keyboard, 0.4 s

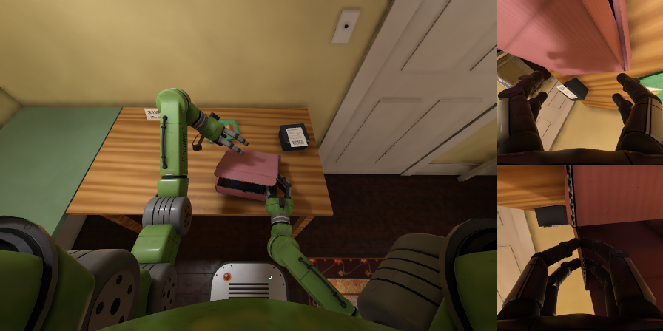R 107 631 338, 2 14 99, -100 -6 3, 0, tips 18 -6 146, 18 7 146, -18 8 147, -18 -5 146. L -64 553 456, 58 81 10, -67 40 62, 112, tips 18 63 147, 18 -64 147, -18 -64 147, -18 64 146. Base. Head 0 57. Camera 742, 0 84 54, 100 0 0

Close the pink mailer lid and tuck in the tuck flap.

L> d35 f28 w10 k4 e14 l4
